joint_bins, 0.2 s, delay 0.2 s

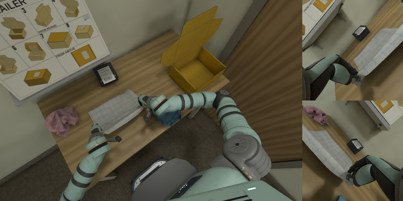R joints 41 49 -47 121 55 -98 93, 471 -161 122, 5 0 -100, 100 5 5, 0, tips 14 35 103, 19 47 104, 3 46 104. L joints 40 32 -43 116 52 -110 92, 473 94 124, 5 -1 -100, -100 6 -5, 0, tips 12 -30 105, 18 -41 105, 6 -40 105. Torso joints 275. Base. Camera 196 24 897, 32 -28 -91, -60 -80 3

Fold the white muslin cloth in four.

122 131 122 134 121 130 132 0 128 128 128 128 128 128 128 128 128 121 128 124 133 124 127 131 0 128 128 128 128 128 128 128 128 128 128 128 128 128
